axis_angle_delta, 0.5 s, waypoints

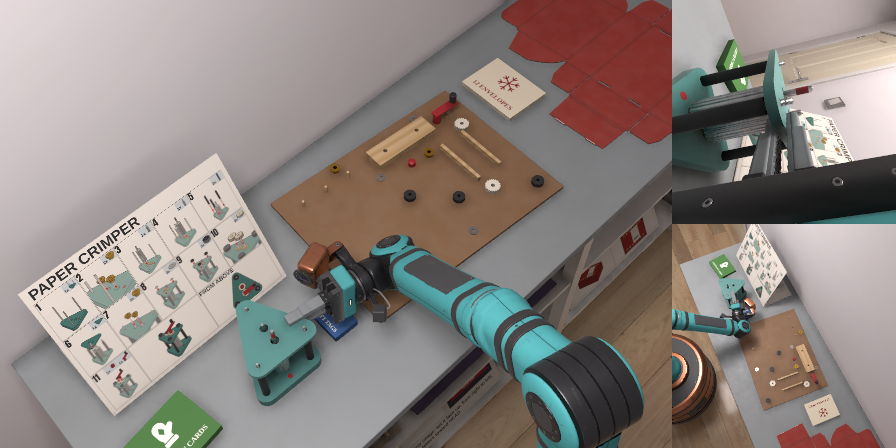R 548 295 122, -20 98 3, -1 -3 100, 8. Camera -152 376 1403, 55 -14 -82, -34 -94 -7

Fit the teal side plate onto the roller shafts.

position: 0.0 -0.1 0.1; rotation: -0.89 0.45 0.00 0.9; gripper: 0.0
